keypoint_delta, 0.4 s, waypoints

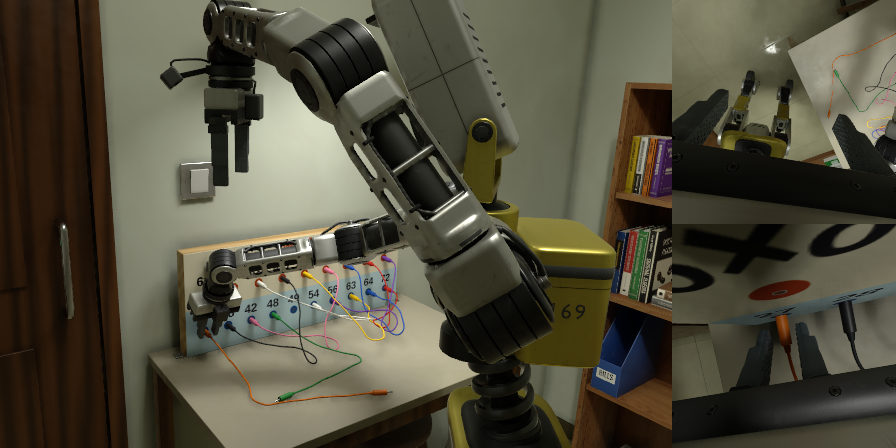R -285 598 1275, -26 90 36, 81 0 58, 25. L -151 145 864, 0 100 0, 9 0 100, 110. Base. Camera 668, 1 25 97, 100 -3 0

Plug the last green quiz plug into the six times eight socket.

R502495498501500499501500499 L500500500
